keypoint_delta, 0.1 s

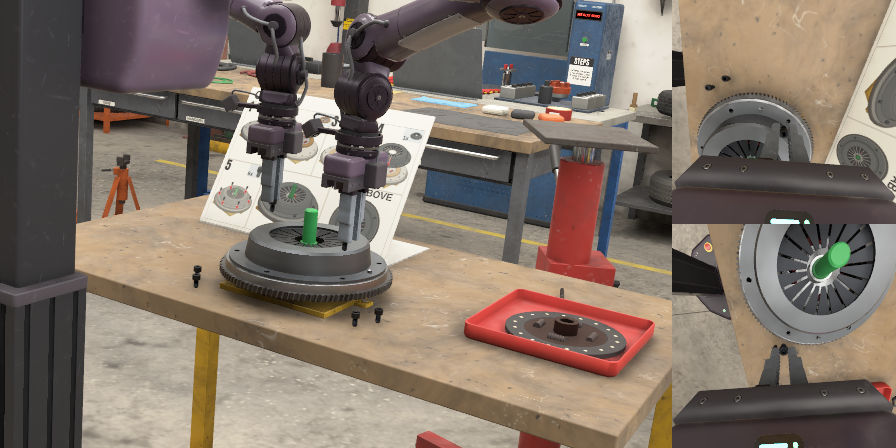R 52 365 1402, -1 100 0, 53 0 85, 12. L -80 364 1616, -1 100 0, 42 0 91, 12. Base. Camera 1296, 2 24 97, 100 -9 0

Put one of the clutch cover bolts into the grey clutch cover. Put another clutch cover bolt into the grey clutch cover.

R502529510508500510492500492 L510531505497500490506500511 B500500500
